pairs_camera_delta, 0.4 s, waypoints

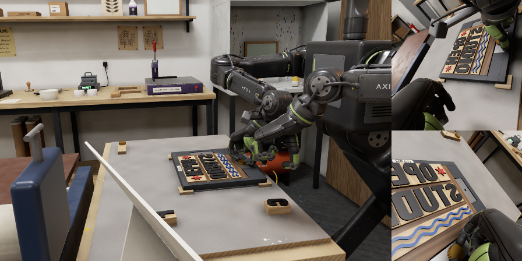R 139 98 1000, 2 96 26, -65 -19 74, 10, tips 18 29 107, 18 63 109, 6 45 63, -10 43 56, -22 41 51. L 176 85 756, 2 97 26, 82 13 -55, 21, tips 16 -22 107, 17 -71 108, 6 -44 74, -10 -40 66, -21 -39 59. Base. Camera 386, -2 -97 -26

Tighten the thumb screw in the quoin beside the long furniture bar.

R: position x=+0 y=+1 z=+0 rotation rx=-0.3 ry=-0.2 rz=-0.3 grip=-1 thumb thumb_x=+0 thumb_y=-1 thumb_z=+0 index index_x=+0 index_y=+1 index_z=+0 middle middle_x=+0 middle_y=+0 middle_z=+0 ring ring_x=+0 ring_y=+0 ring_z=+0 little little_x=+1 little_y=-1 little_z=+1 | L: position x=+0 y=+0 z=+0 grip=+1 thumb thumb_x=+0 thumb_y=+0 thumb_z=+0 middle middle_x=+0 middle_y=+0 middle_z=-1 ring ring_x=+0 ring_y=+0 ring_z=-1 little little_x=+0 little_y=+0 little_z=+0 | base forward=+0 left=+0 turn_left=+0.0
